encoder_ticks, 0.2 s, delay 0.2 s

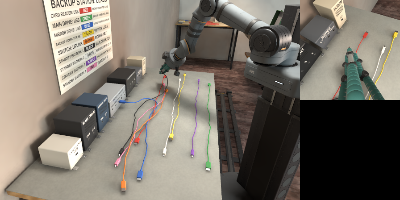R joints -23 100 62 94 19 -29 -29, 316 -546 98, 8 -74 -67, -83 -42 37, 13. Torso joints 833. Base. Camera 900 618 552, -35 -82 -45, -92 39 1
1789,3187,2757,3115,2265,1722,1719,13,833,0,0,2048

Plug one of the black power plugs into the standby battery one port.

1776,3281,2752,3136,1794,1681,1970,0,834,0,0,2048
